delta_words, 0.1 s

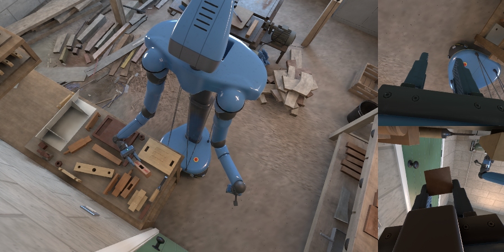R -293 1529 367, 66 4 -75, 72 25 65, 40. L 375 1568 178, 0 100 -1, -96 0 28, 45. Base. Camera 2443, 5 92 39, 100 -5 0

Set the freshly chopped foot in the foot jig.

R left 4 up 4 away 2 tipnear 2 cw 2 tipright 1 close 40 L right 0 B500500500
